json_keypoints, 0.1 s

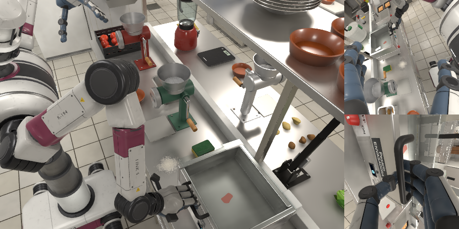R 450 -480 237, 77 0 -64, 64 0 77, 0, tips 0 -9 144, 23 4 145, 0 5 145, -23 5 145. L 306 44 615, 5 -82 -58, -87 25 -43, 126, tips 0 76 145, 23 -74 147, 0 -74 147, -23 -74 147. Camera 248 -773 1020, 29 62 -73, 91 -42 0
{"right": {"points": [358.5, -480.1, 313.6, 444.0, -479.6, 228.9, 456.9, -479.5, 244.2], "thumb": [0.0, -8.6, 144.4], "index": [23.0, 4.3, 145.4], "middle": [0.0, 5.0, 145.5], "ring": [-23.0, 4.7, 145.2]}, "left": {"points": [300.1, 142.2, 684.2, 242.9, 62.5, 583.6, 369.5, 26.0, 646.6], "thumb": [0.0, 75.7, 144.9], "index": [23.0, -74.1, 146.5], "middle": [0.0, -74.1, 146.5], "ring": [-23.0, -74.1, 146.5]}}

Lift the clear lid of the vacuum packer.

{"right": {"points": [366.9, -482.4, 368.0, 453.0, -479.1, 283.8, 465.9, -479.0, 299.4], "thumb": [0.0, 6.9, 136.9], "index": [23.0, -0.2, 143.7], "middle": [0.0, -0.1, 143.5], "ring": [-23.0, -0.3, 143.2]}, "left": {"points": [299.7, 143.1, 684.0, 242.6, 63.3, 583.5, 369.3, 26.9, 646.5]}}
